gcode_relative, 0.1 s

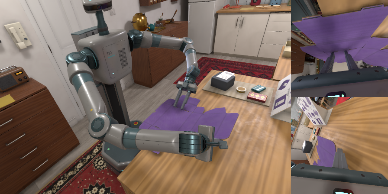R 819 -91 885, 21 74 -63, 23 -67 -71, 0. L 509 108 820, 0 -80 -60, 100 -1 1, 42. Base. Camera 897 -593 1488, -56 59 -58, 78 61 -13

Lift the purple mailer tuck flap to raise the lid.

T1 G91 G1 X-12.1 Y0.4 Z19.1 A0.0 B0.4 C0.1 S0.0
